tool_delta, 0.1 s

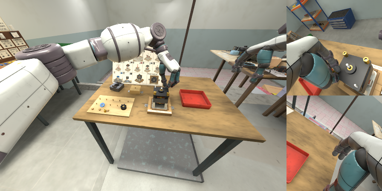R 488 199 427, 0 100 -1, 13 1 99, 90, tips 22 3 153, 34 113 155, 9 113 154. L 130 278 456, 2 100 0, -71 1 70, 0, tips 21 -49 152, 34 -69 154, 8 -69 154. Base. Head 4 38. Camera 419, 0 61 79, 100 0 0

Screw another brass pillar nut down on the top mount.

R500500500500500500501t500500500i500500500m500500500 L498499500499502557501t501495498i499506498m500502499 B500500500
